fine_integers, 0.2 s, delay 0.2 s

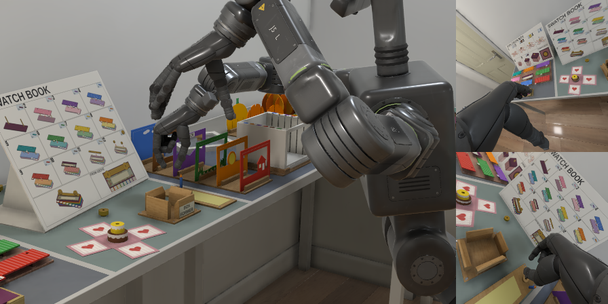R 516 -161 886, 1 0 -100, 99 10 1, 7, tips 15 30 124, 16 62 125, 6 43 74, -10 40 66, -21 39 60. L 409 294 1111, 0 0 -100, -100 0 0, 96, tips 15 12 123, 21 -106 124, 4 -106 125, -13 -107 122, -28 -104 102. Base. Camera 270 1505 1384, 7 -96 -27, -100 -7 2
51591,-16116,88570,20986,23285,105,746,1528,3018,12450,1559,6199,12493,595,4330,7394,-964,4003,6584,-2095,3898,5963,40921,29401,111148,22206,-22199,-4,9600,1509,1198,12309,2108,-10567,12423,400,-10621,12529,-1252,-10688,12155,-2814,-10439,10221,0,0,0

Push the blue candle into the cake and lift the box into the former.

50018,-22359,86357,20995,23291,44,906,1529,2935,12493,1520,6392,12532,572,4322,7423,-1027,4010,6656,-2069,3904,6012,40923,29341,111153,22219,-22209,-12,9600,1509,1198,12309,2108,-10567,12423,400,-10621,12529,-1253,-10688,12155,-2814,-10439,10221,11,3,0
